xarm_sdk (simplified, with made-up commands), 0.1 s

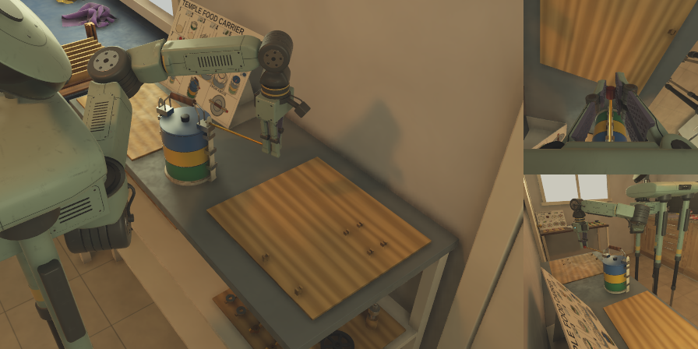R 684 56 976, 0 0 -100, -94 -35 0, 14. Base. Camera 36 -776 1742, 46 63 -63, 80 -59 0
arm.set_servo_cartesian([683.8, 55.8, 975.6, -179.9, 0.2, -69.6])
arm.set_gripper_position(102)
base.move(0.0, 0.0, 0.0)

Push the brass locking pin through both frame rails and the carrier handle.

arm.set_servo_cartesian([680.1, 66.0, 976.6, -179.9, 0.3, -69.6])
arm.set_gripper_position(0)
